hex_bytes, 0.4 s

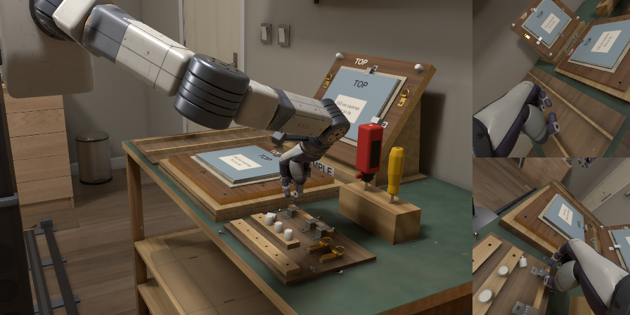R 128 429 1063, 0 100 0, -41 0 91, 12, tips 15 28 124, 15 66 126, 6 44 74, -10 40 66, -22 39 60. L -216 290 1605, 0 100 0, -100 0 -3, 5, tips 18 -33 106, 18 -61 108, 6 -43 74, -10 -40 66, -22 -39 60. Base. Camera 493, 0 30 95, 100 0 0

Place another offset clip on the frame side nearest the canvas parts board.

8187FC80F800800800DCC800800800800800800800800800800800800800800800800800800800800800F22800800800800800800800800800800800800800800800800800800
